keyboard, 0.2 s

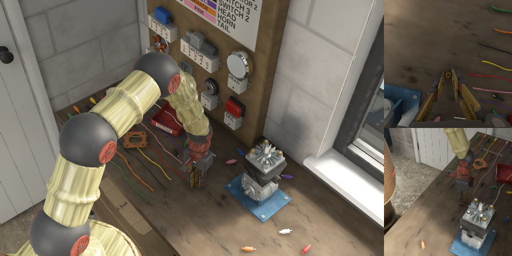R 41 1283 925, 0 100 0, -83 0 56, 22. Base. Camera 1306, 1 73 68, 100 -2 0

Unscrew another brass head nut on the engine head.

> d8 r32 w1 e6
